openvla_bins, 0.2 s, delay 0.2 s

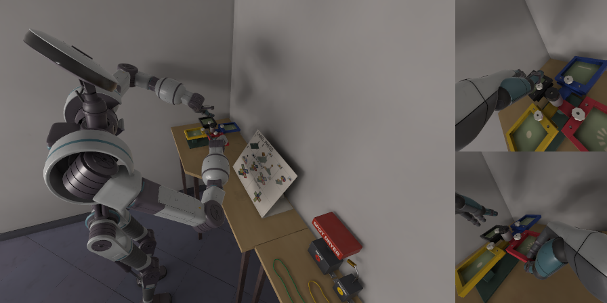R -94 -54 1556, -51 16 85, 76 -38 53, 1, tips 23 42 153, 26 70 155, 9 56 78. L -174 -200 1635, -3 78 62, -1 62 -78, 47, tips 89 -107 108, 37 -169 128, 7 -178 138. Base. Camera 1019, 3 -78 -62

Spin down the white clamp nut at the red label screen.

128 128 128 128 128 128 0 128 128 128 128 128 128 128 128 128 128 128 128 128 128 128 22 125 142 138 119 166 154 127 172 149 128 128 128
